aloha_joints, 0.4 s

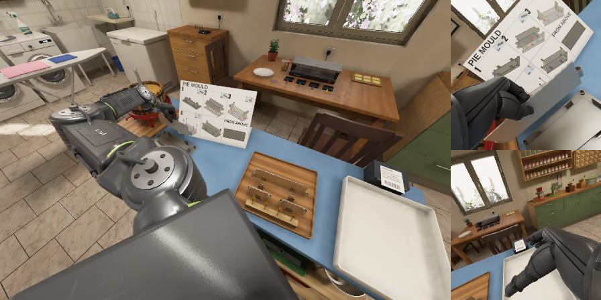R joints 45 56 -29 109 80 -53 60, 558 -175 350, 6 82 -56, 100 -7 0, 81, tips 13 -10 103, 18 89 104, 3 90 105, -11 90 102, -24 88 86. L joints 99 123 -111 66 117 -46 -44, 157 763 151, 0 -1 -100, -90 -43 0, 0, tips 13 -36 104, 20 -46 105, 5 -46 105, -8 -36 47, -18 -35 43. Torso joints 772. Base. Head 61 48. Camera 89 71 640, 32 58 -75, 88 -48 0
[1.728, 2.145, -1.934, 1.149, 2.042, -0.811, -0.767, 0.00, 0.013, -0.036, 0.104, 0.020, -0.046, 0.105, 0.005, -0.046, 0.105, -0.008, -0.036, 0.047, -0.018, -0.035, 0.043, 0.781, 0.970, -0.508, 1.905, 1.403, -0.930, 1.039, 1.00, 0.013, -0.010, 0.103, 0.018, 0.089, 0.104, 0.003, 0.090, 0.105, -0.011, 0.090, 0.102, -0.024, 0.088, 0.086, 0.772, 0.000, 0.000, 0.000, 1.068, 0.840]

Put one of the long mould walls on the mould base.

[1.718, 2.137, -1.969, 1.152, 2.022, -0.739, -0.691, 0.00, 0.015, -0.051, 0.098, 0.018, -0.038, 0.102, 0.005, -0.038, 0.101, -0.008, -0.036, 0.047, -0.018, -0.035, 0.043, 0.781, 0.971, -0.508, 1.905, 1.403, -0.930, 1.038, 1.00, 0.013, -0.010, 0.103, 0.018, 0.089, 0.104, 0.003, 0.090, 0.105, -0.011, 0.090, 0.102, -0.024, 0.088, 0.086, 0.772, 0.000, 0.000, 0.000, 1.067, 0.840]
